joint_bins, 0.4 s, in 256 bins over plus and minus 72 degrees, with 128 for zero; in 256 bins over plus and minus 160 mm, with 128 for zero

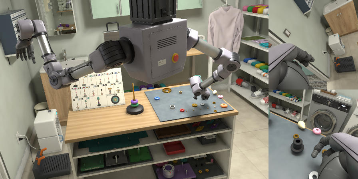R joints -54 42 104 -14 -63 161, 141 -581 64, 36 -11 -93, -38 -93 -4, 37, tips 16 11 115, 24 82 117, 5 44 74, -11 40 66, -27 38 59. L joints 57 26 95 27 -114 3, 593 425 535, 0 0 -100, -100 0 0, 96, tips 15 12 123, 26 -105 124, 5 -106 125, -16 -106 122, -40 -102 103. Torso joints 801. Base. Camera -851 791 901, 73 -55 -41, -63 -77 -8

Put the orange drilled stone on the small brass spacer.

128 128 128 128 128 128 99 128 128 128 128 128 128 128 128 128 128 128 128 128 128 128 128 128 128 128 128 128 255 128 128 128 128 128 128 128 128 128 128 128 128 128 128 128 128 96 113 128
